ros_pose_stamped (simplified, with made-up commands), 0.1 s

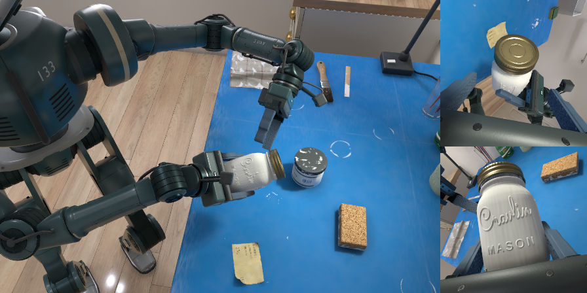R 419 333 922, 7 86 -51, 85 -32 -42, 76. L 404 401 982, 39 -73 -56, 27 -50 83, 110. Camera 811 -20 1668, -51 37 -77, 59 81 0
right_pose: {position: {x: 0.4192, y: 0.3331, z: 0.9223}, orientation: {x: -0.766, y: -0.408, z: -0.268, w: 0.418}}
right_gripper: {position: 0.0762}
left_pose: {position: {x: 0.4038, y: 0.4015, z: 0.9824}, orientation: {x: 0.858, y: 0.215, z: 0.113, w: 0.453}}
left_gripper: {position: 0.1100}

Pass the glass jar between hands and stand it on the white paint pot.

right_pose: {position: {x: 0.4189, y: 0.3342, z: 0.9252}, orientation: {x: -0.765, y: -0.404, z: -0.267, w: 0.425}}
right_gripper: {position: 0.0664}
left_pose: {position: {x: 0.4036, y: 0.4014, z: 0.9826}, orientation: {x: 0.858, y: 0.215, z: 0.113, w: 0.453}}
